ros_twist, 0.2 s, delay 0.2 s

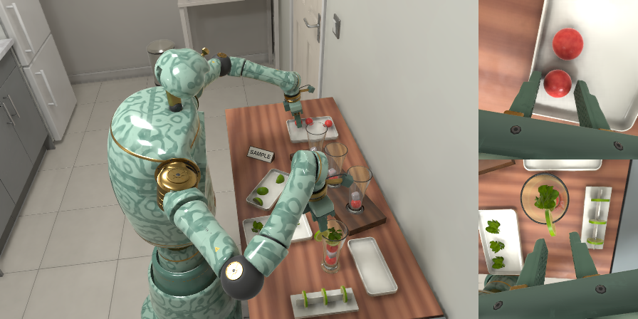R 441 -316 240, 17 5 -98, 25 -97 -1, 29. L 540 450 29, 18 0 -98, -1 -100 0, 43. Base. Camera 228 -1043 1083, 2 77 -64, 99 -9 -8

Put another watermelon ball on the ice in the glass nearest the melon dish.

right_twist: {linear: {x: 0.000, y: 0.000, z: 0.000}, angular: {x: 0.00, y: 0.00, z: 0.00}}
right_gripper: {position: 0.029}
left_twist: {linear: {x: 0.003, y: 0.000, z: -0.004}, angular: {x: 0.00, y: 0.00, z: 0.00}}
left_gripper: {position: 0.043}
cmd_vel: {linear: {x: 0.000, y: 0.000}, angular: {z: 0.00}}
